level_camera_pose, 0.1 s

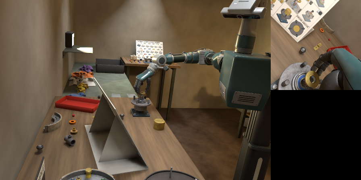R 75 413 1312, -4 100 0, -86 -3 -51, 32, tips 15 21 125, 23 68 125, 6 67 125, -10 42 57, -22 41 52. Base. Camera 555, 2 29 96, 100 -8 0
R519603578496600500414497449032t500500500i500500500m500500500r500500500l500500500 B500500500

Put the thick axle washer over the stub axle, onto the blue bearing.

R519604578496600501414497449017t501507499i499495499m500498499r500500499
